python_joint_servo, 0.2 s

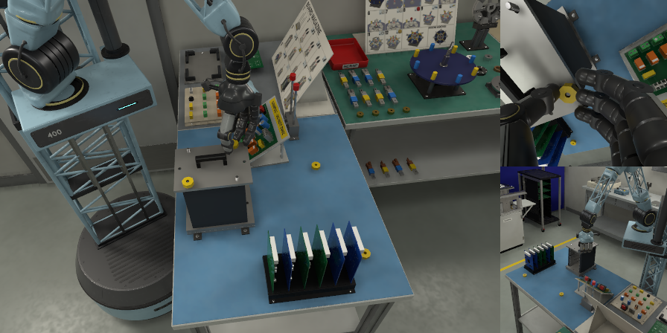R joints -41 24 11 123 -22 39 -53, 421 364 227, 9 -14 -99, -51 84 -17, 21, tips 0 -45 177, 30 -2 169, 0 -1 169, -30 -2 169. Torso joints 630. Base. Camera 1076 29 928, -58 33 -75, 53 85 -4
arm.servo_j([-0.713, 0.414, 0.190, 2.153, -0.380, 0.677, -0.918])
arm.gripper.move(0.021)
arm.move_thumb(0.000, -0.045, 0.177)
arm.move_index(0.030, -0.002, 0.169)
arm.move_middle(0.000, -0.001, 0.169)
arm.move_ring(-0.030, -0.002, 0.169)
torso.move(0.630)
base.move(0.000, 0.000, 0.000)

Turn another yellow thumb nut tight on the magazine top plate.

arm.servo_j([-0.729, 0.432, 0.165, 2.121, -0.328, 0.709, -0.798])
arm.gripper.move(0.006)
arm.move_thumb(0.000, -0.025, 0.173)
arm.move_middle(0.000, -0.014, 0.161)
